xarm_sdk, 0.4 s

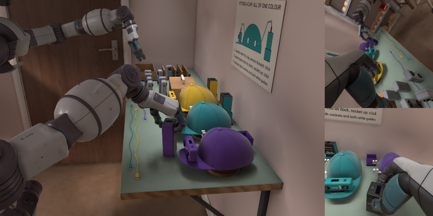R 777 -168 127, 17 38 -91, 93 -37 2, 36, tips 21 30 153, 30 86 154, 6 87 155. L 688 484 245, 43 0 -90, -1 100 -1, 73, tips 21 -11 153, 30 -104 155, 6 -105 155. Base. Camera 669 -1065 573, 9 92 -39, 100 -9 0
right.set_servo_cartesian([776.8, -168.2, 127.1, 179.0, -24.4, 68.8])
right.set_gripper_position(259)
right.move_thumb(21.4, 29.7, 153.0)
right.move_index(30.2, 85.6, 154.3)
right.move_middle(5.7, 86.9, 154.6)
left.set_servo_cartesian([688.5, 483.6, 244.5, -179.7, 25.5, -179.5])
left.set_gripper_position(519)
left.move_thumb(21.4, -11.3, 153.0)
left.move_index(30.0, -104.0, 154.7)
left.move_middle(5.7, -104.9, 154.9)
base.move(0.0, 0.0, 0.0)

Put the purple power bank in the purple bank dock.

right.set_servo_cartesian([776.5, -168.0, 123.3, 179.0, -24.4, 68.8])
right.set_gripper_position(269)
right.move_thumb(21.3, 28.4, 153.1)
right.move_index(30.1, 86.8, 154.3)
right.move_middle(5.7, 87.8, 154.6)
left.set_servo_cartesian([688.2, 483.6, 244.7, -179.7, 25.5, -179.5])
left.set_gripper_position(518)
left.move_thumb(21.3, -10.9, 153.0)
left.move_index(30.0, -103.9, 154.7)
left.move_middle(5.7, -105.1, 154.9)
base.move(-0.1, 0.0, 0.0)
